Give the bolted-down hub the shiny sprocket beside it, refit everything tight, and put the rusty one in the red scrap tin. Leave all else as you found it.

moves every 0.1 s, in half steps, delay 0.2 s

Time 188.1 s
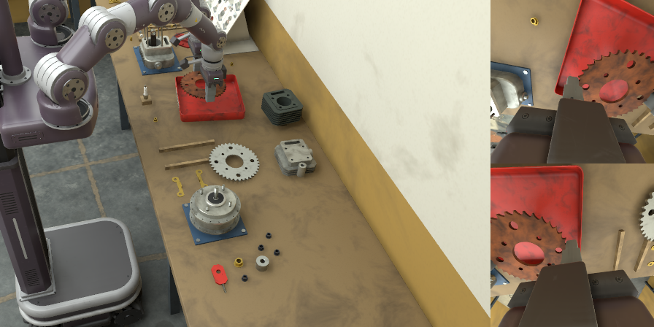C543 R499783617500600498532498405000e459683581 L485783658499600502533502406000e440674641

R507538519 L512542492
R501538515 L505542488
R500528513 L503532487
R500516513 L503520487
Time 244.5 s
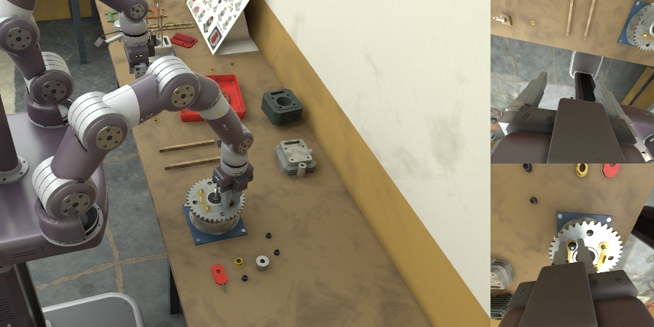C543 R515775497500600500416500446018e478663473 L447725555500600500532500405094e395630528

R497486499
R497486499500482500500
R499492498500454500500
R499498498500426500500
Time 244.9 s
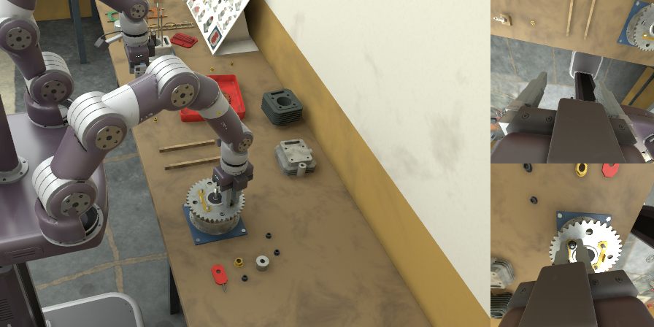C543 R515773497500600501419501441018e478662473 L447725555500600500532500405094e396630528

R499498498500404500500
R497498499500390500500
R497498499500386500500
R497500499500386500500
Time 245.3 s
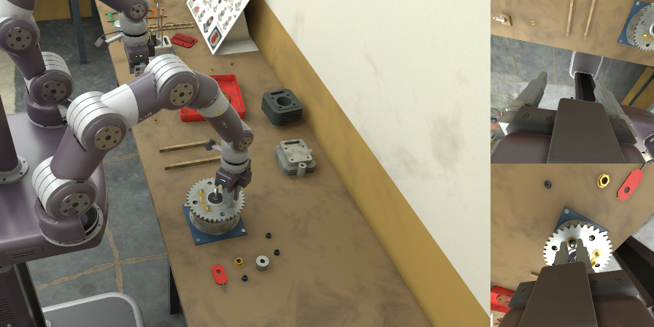C543 R515773497500600500475500403018e478662473 L447725555500600500532500405094e396630528

R499500498500386500500
R499498498500386500500
R499498498500386500500
R497498499500386500500
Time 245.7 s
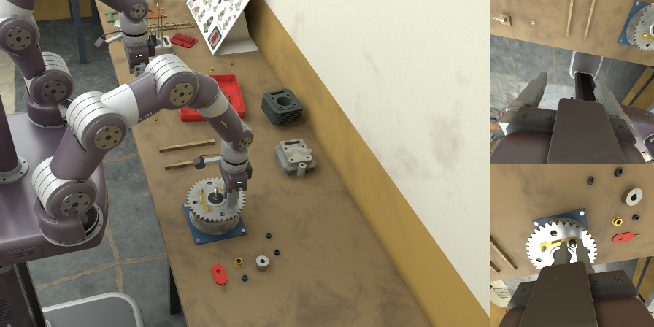C543 R515773497500600500548500412018e478662473 L447725555500600500532500405094e396630528

R497498499500386500500
R499498498502386499500
R499498498502386499500
R499498498500396500500
